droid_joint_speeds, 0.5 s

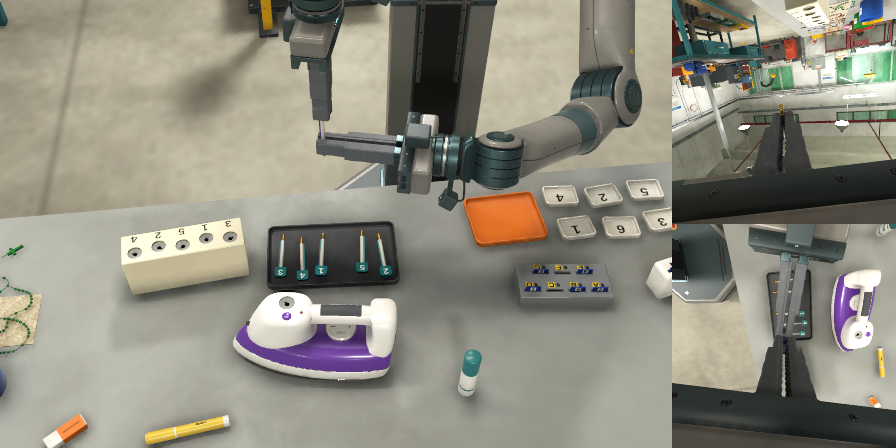R joints 117 41 -110 102 -71 85 -25, 598 -239 1180, 0 0 -100, 99 -16 0, 5. L joints 46 4 -46 79 110 -55 -66, 598 -237 1111, -15 -99 -1, 99 -15 0, 5. Torso joints 799. Camera 1455 -178 1916, -65 -4 -76, -3 100 -2

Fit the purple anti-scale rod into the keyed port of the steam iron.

[0.00, 0.00, 0.00, 0.00, 0.00, 0.00, 0.00, 1.00, 0.00, 0.01, 0.00, 0.01, 0.00, -0.01, 0.00, 0.82, 0.000]
